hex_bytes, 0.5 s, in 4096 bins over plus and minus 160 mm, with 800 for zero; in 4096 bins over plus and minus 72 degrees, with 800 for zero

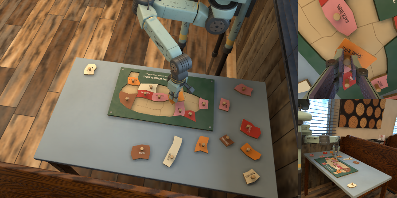R 133 983 604, 0 100 -1, 65 1 76, 12. Base. Camera 1069, 0 86 51, 100 0 0

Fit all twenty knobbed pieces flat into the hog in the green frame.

C6B8DB8367FC803B15EEC800800800
